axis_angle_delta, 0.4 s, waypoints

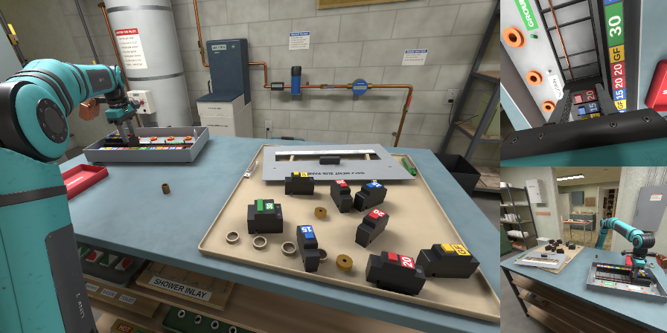R 539 653 955, 0 1 -100, -84 -54 -1, 44. Base. Camera 191 -280 1268, 66 57 -49, 63 -78 -6

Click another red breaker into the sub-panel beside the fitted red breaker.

position: 0.0 -0.1 0.3; rotation: -0.60 0.80 0.01 0.6; gripper: 5.9
base: 0.0 0.0 0.0
